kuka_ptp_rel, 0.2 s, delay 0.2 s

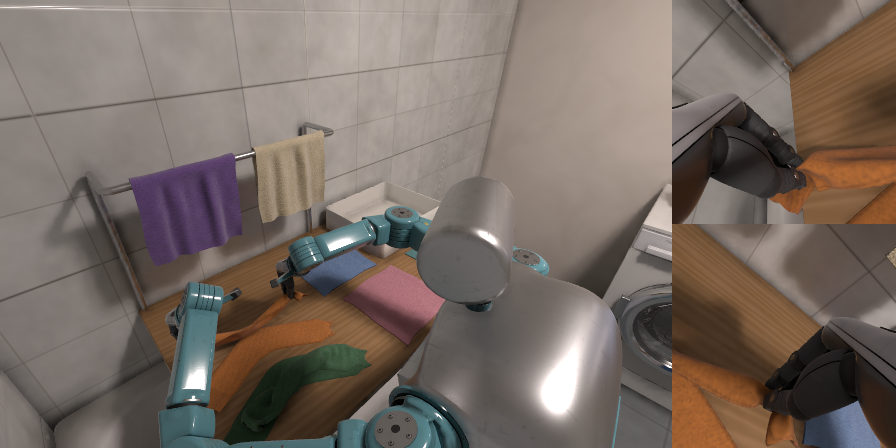R joints 106 4 -88 81 53 -94 92, 612 10 108, 2 -1 -100, 95 -31 3, 0, tips 15 35 125, 21 49 125, 4 50 124. L joints 82 42 -54 92 42 -87 50, 661 281 108, 3 1 -100, -97 -24 -3, 1, tips 15 -33 126, 21 -49 125, 4 -49 127. Torso joints 184. Base. Camera 30 456 762, 57 -64 -51, -75 -66 -1

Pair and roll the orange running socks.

R: PTP_REL {A1 0.21, A2 0.79, A3 -1.26, A4 3.93, A5 0.68, A6 -0.92, A7 3.27}
R: GRIP(0.2)
L: PTP_REL {A1 -1.86, A2 2.17, A3 0.37, A4 4.37, A5 0.07, A6 -0.69, A7 1.98}
L: GRIP(0.0)
